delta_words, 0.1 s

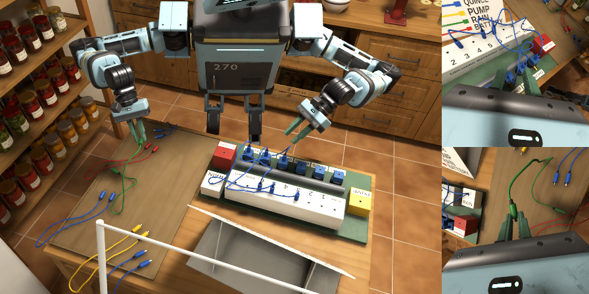R -259 845 822, 24 87 -42, -97 19 -15, 13. L 242 845 836, -69 64 -34, -44 0 90, 34. Base. Camera 1023, 1 73 68, 100 -1 0

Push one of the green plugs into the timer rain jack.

R right 27 up 20 away 3 tipnear 6 ccw 7 tipright 2 close 13 L left 27 up 40 near 3 tipaway 1 tipleft 1 open 1 B500500500
